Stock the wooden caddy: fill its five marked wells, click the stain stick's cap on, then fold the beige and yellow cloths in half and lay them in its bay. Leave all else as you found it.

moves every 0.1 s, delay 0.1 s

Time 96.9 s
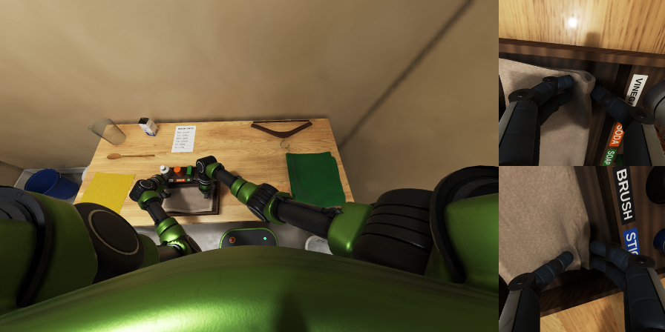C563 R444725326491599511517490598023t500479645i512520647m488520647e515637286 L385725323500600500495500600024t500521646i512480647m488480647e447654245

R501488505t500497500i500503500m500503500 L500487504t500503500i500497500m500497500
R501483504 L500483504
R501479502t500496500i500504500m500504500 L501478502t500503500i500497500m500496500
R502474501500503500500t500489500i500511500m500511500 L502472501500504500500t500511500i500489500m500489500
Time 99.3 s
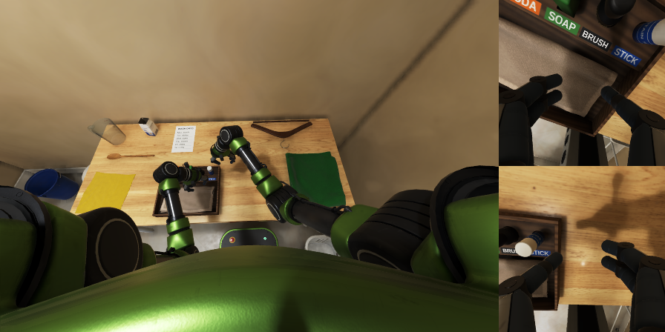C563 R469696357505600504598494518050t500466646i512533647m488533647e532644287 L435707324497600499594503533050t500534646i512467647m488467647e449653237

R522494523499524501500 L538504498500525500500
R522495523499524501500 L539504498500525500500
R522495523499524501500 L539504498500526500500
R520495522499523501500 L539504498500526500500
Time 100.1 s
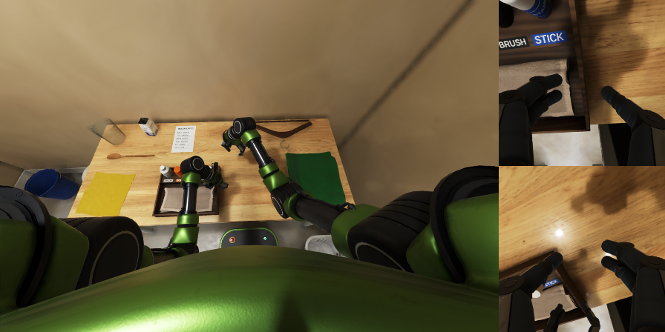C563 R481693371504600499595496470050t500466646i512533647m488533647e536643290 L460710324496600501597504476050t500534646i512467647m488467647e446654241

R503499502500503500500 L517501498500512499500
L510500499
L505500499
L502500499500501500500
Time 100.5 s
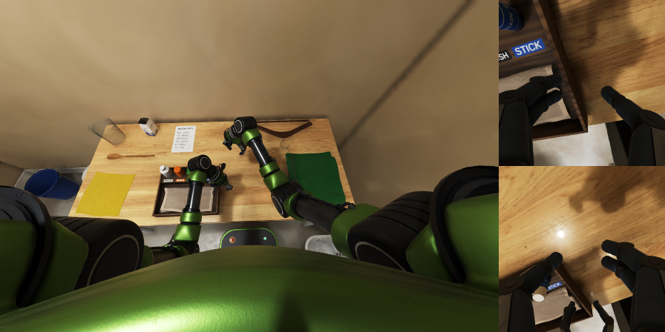C563 R481693371504600499595496468050t500466646i512533647m488533647e536643290 L464711324497600501595503468050t500534646i512467647m488467647e446654243

hold
hold
hold
B500503501
B501509502
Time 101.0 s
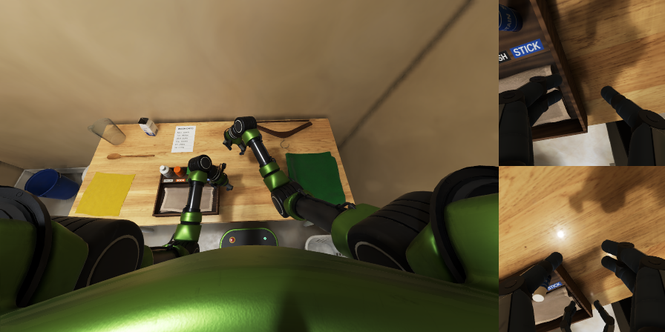C563 R481693371504600499595496468050t500466646i512533647m488533647e535643290 L463711324496600501595504468050t500534646i512467647m488467647e445654243

B502517504
B502524506
B502530508
B503536510
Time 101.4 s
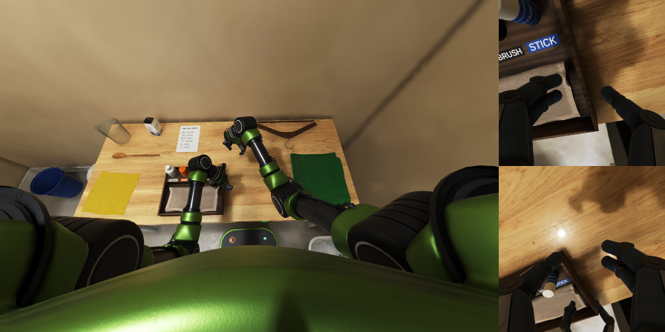C563 R480693371504600499595496468050t500466646i512533647m488533647e535643290 L463711324496600501595504468050t500534646i512467647m488467647e444654242

B504541511
B504546512
B504551514
B504556515
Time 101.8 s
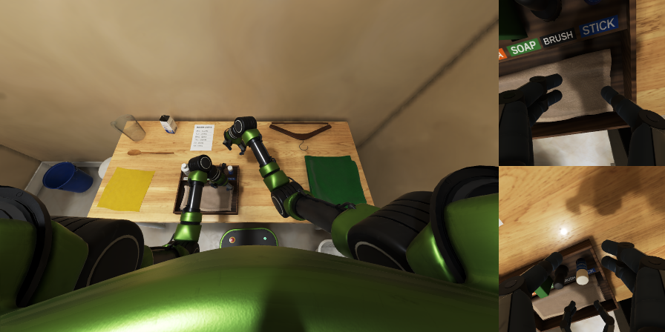C563 R481693371504600499595496468050t500466646i512533647m488533647e535643290 L463711324496600501595504468050t500534646i512467647m488467647e445654242

B505560516
B505563517
B505565518
B505567518
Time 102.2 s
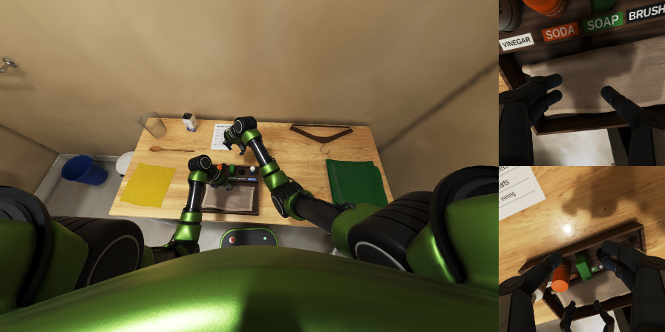C563 R481693371504600499595496468050t500466646i512533647m488533647e540643290 L464711324497600501595504468050t500534646i512467647m488467647e449654243

B505568518
B505569518
B505569518
B505568518
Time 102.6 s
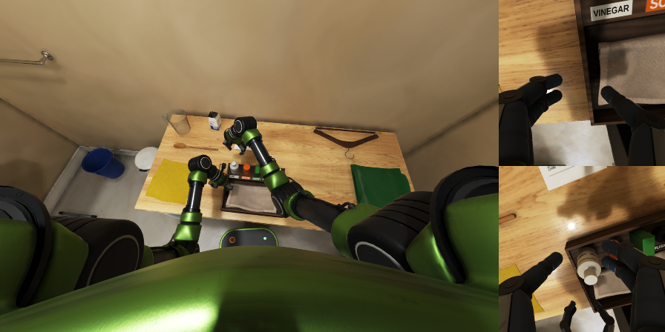C563 R481693371504600499595496468050t500466646i512533647m488533647e540643290 L464711324497600501595504468050t500534646i512467647m488467647e449654243

B505566518
B505564517
B505561516
B504558516
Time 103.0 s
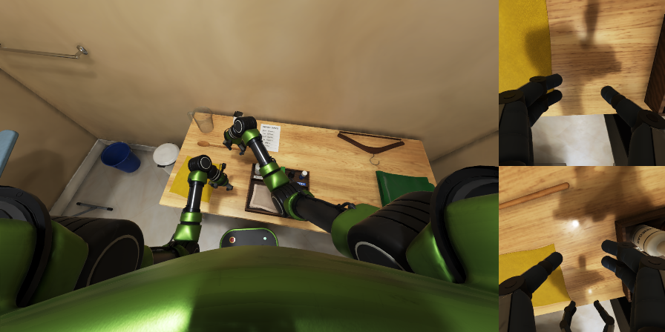C563 R481693371504600499595495468050t500466646i512533647m488533647e540643290 L464711324497600501595503468050t500534646i512467647m488467647e449654243

B504554515
B504549513
B504544511
B503539510
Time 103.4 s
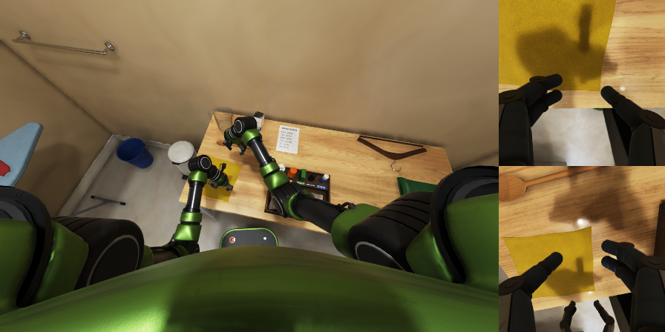C563 R482693371504600499595495468050t500466646i512533647m488533647e537643290 L464711324497600501595503468050t500534646i512467647m488467647e447654243

B503533509
B502526507
B502519505
B501513504
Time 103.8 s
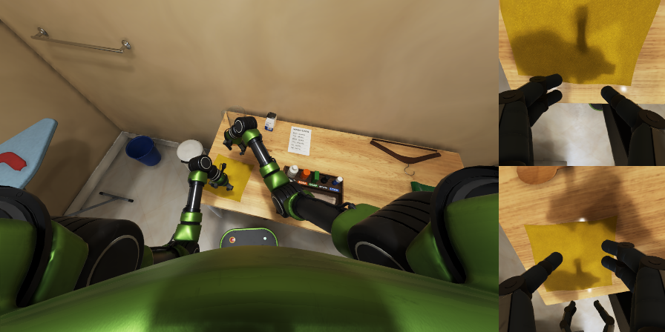C563 R482693371504600499595495468050t500466646i512533647m488533647e538643290 L464711324497600501595503468050t500534646i512467647m488467647e448654243

B501506502
hold
hold
hold
